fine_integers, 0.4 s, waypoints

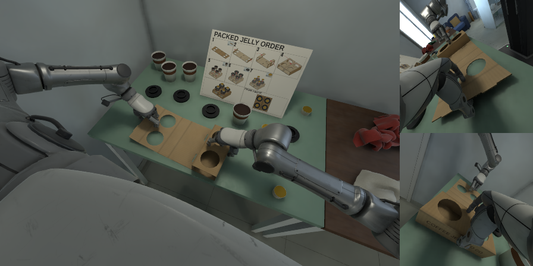R 430 118 56, 0 24 -97, -2 97 24, 49, tips 11 6 134, 16 95 135, 7 47 80, -11 44 71. L 420 457 13, 0 -8 -100, -2 100 -8, 30, tips 14 -17 123, 17 -81 122, 7 -47 81, -11 -43 71. Base. Head 28 57. Camera 114 35 667, 48 26 -84, 47 -88 0
42984,11839,5580,-361,31178,3724,4857,1132,634,13417,1606,9517,13531,665,4704,8012,-1064,4372,7139,42021,45737,1267,388,-31378,1251,3047,1421,-1743,12253,1669,-8107,12212,672,-4712,8058,-1065,-4330,7124,0,0,0,4936,9954

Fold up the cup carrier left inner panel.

43003,11824,4865,-347,31234,3301,4768,1092,715,13440,1721,9385,13617,666,4705,8021,-1062,4373,7147,42084,44654,1524,317,-31104,-3901,2963,1488,-2056,12188,1585,-8346,12347,651,-4712,8003,-1066,-4327,7055,8,8,1,4928,9949
